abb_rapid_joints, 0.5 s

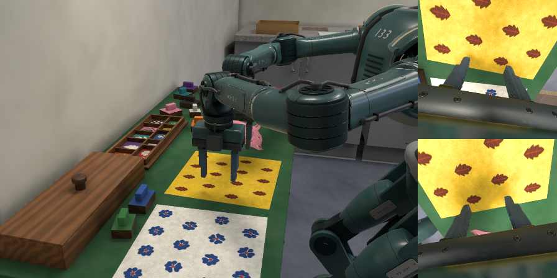R joints 80 5 -86 81 -100 91 -13, 448 52 56, 0 0 -100, 100 -2 0, 59. L joints 84 52 -92 104 86 -85 -39, 453 233 55, -1 -1 -100, -100 3 1, 60. Torso joints 317. Base. Camera 279 1020 490, 22 -89 -40, -97 -24 0
T_ROB_R: MoveAbsJ [79.9,4.7,-86.0,81.1,-100.2,91.3,-12.9], vmax, fine, tool0;
T_ROB_R: g_MoveTo 59.1;
T_ROB_L: MoveAbsJ [84.3,51.5,-91.6,103.8,85.7,-85.0,-39.5], vmax, fine, tool0;
T_ROB_L: g_MoveTo 60.1;
Set_torso [317.0];
Set_base [0.0,0.0,0.0];

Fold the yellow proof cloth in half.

T_ROB_R: MoveAbsJ [77.8,4.6,-87.7,80.3,-102.0,89.0,-13.3], vmax, fine, tool0;
T_ROB_L: MoveAbsJ [81.5,51.0,-92.5,102.8,83.4,-82.4,-39.7], vmax, fine, tool0;
